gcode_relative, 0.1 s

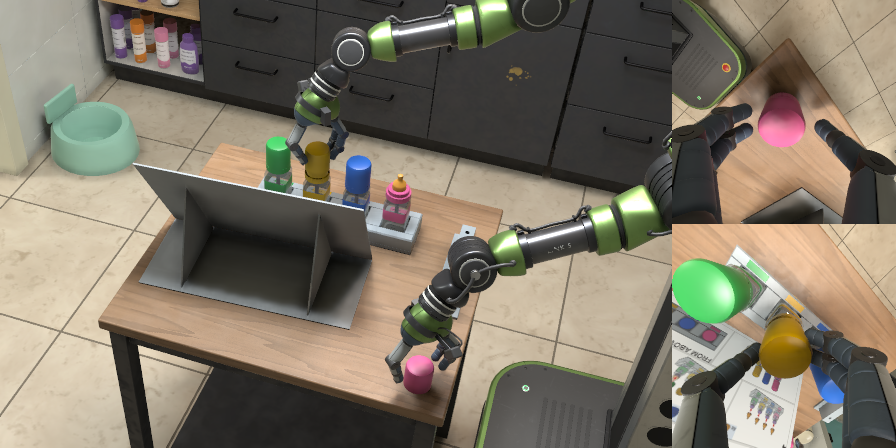R 680 9 168, -2 -3 -100, -72 -70 3, 41, tips 0 -29 145, 12 29 146, -12 29 146. L 373 369 48, 0 0 -100, 72 70 0, 65, tips 0 42 146, 12 -41 146, -12 -41 146. Base. Camera 271 1389 1299, 19 -71 -68, -96 -29 4

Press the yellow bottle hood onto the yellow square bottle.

T1 G91 G1 X0.1 Y0.3 Z-3.3 A0.0 B0.0 C0.0 S26.2
T2 G91 G1 X-0.1 Y-0.1 Z-1.6 A0.0 B0.0 C0.0 S65.7
